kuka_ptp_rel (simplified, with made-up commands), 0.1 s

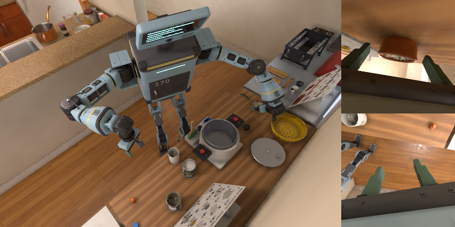R joints 111 62 -86 111 94 -96 4, 441 -323 310, 0 0 -100, 71 -70 0, 62. L joints 86 56 -123 50 102 -90 -15, 280 614 31, -74 10 -67, -13 -99 0, 110. Torso joints 474. Base. Camera 982 -256 1209, -60 16 -79, 34 94 -7

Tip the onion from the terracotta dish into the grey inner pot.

L: PTP_REL {A1 -0.73, A2 0.27, A3 0.11, A4 0.35, A5 -0.07, A6 0.75, A7 0.18}
